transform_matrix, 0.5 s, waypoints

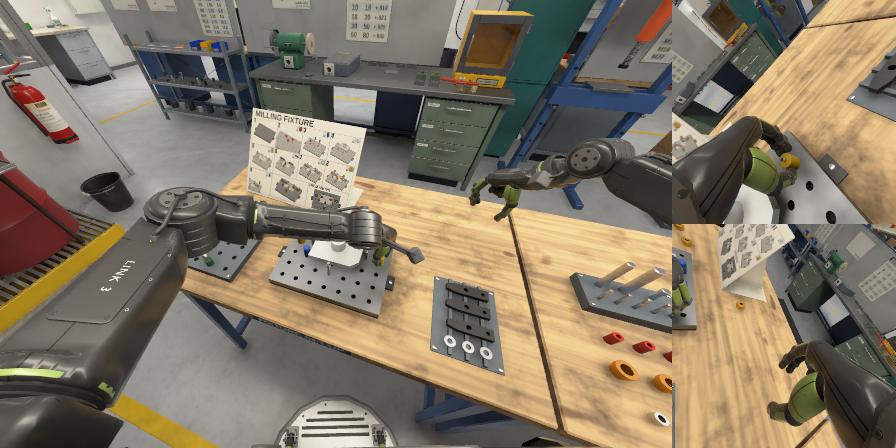R 541 -402 166, 0 0 -100, 91 42 0, 52, tips 15 13 124, 23 80 125, 6 81 126, -10 40 66, -21 39 60. L 473 -132 53, 0 1 -100, -82 57 0, 25, tips 15 -26 124, 24 -66 125, 6 -66 125, -10 -42 57, -22 -41 52. Base. Head -1 46. Camera 104 -5 570, 69 -1 -72, -2 -100 0
right matrix: -0.419 0.908 0.003 0.541 0.908 0.419 0.001 -0.402 0.000 0.003 -1.000 0.166; gripper: 0.052; thumb: 0.015 0.013 0.124; index: 0.023 0.080 0.125; middle: 0.006 0.081 0.126; ring: -0.010 0.040 0.066; little: -0.021 0.039 0.060
left matrix: -0.567 -0.824 -0.002 0.473 -0.824 0.567 0.006 -0.132 -0.004 0.005 -1.000 0.053; gripper: 0.025; thumb: 0.015 -0.026 0.124; index: 0.024 -0.066 0.125; middle: 0.006 -0.066 0.125; ring: -0.010 -0.042 0.057; little: -0.022 -0.041 0.052
base: 0.000 0.000 0.000
head: -0.018 0.804

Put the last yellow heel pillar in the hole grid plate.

right matrix: -0.419 0.908 0.003 0.540 0.908 0.419 0.000 -0.402 -0.001 0.003 -1.000 0.166; ring: -0.010 0.040 0.065
left matrix: -0.567 -0.823 -0.002 0.473 -0.823 0.567 0.006 -0.132 -0.004 0.005 -1.000 0.069; gripper: 0.029; thumb: 0.015 -0.023 0.124; index: 0.024 -0.069 0.125; middle: 0.006 -0.069 0.125; ring: -0.010 -0.040 0.064; little: -0.021 -0.039 0.059
base: 0.000 0.000 0.001
